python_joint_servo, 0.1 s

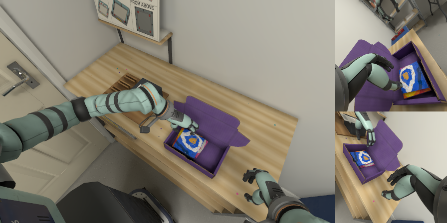R joints 32 58 -11 121 99 -97 50, 447 -230 178, -7 12 -99, 88 48 0, 26, tips 13 20 105, 18 59 105, 3 58 105. L joints 49 30 -36 106 77 -87 27, 482 15 125, 11 -6 -99, -51 85 -11, 42, tips 13 -12 105, 18 -67 105, 3 -67 105. Torso joints 291. Base. Camera 281 -133 646, 36 40 -84, 68 -73 -6
right.servo_j([0.564, 1.006, -0.194, 2.111, 1.722, -1.699, 0.872])
right.gripper.move(0.026)
right.move_thumb(0.013, 0.020, 0.105)
right.move_index(0.018, 0.059, 0.105)
right.move_middle(0.003, 0.058, 0.105)
left.servo_j([0.856, 0.516, -0.636, 1.857, 1.335, -1.512, 0.465])
left.gripper.move(0.042)
left.move_thumb(0.013, -0.012, 0.105)
left.move_index(0.018, -0.067, 0.105)
left.move_middle(0.003, -0.067, 0.105)
torso.move(0.291)
base.move(0.000, 0.000, 0.000)

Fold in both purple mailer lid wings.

right.move_middle(0.003, 0.058, 0.106)
left.servo_j([0.895, 0.563, -0.643, 1.920, 1.360, -1.640, 0.724])
left.move_index(0.017, -0.067, 0.105)
left.move_middle(0.002, -0.067, 0.105)
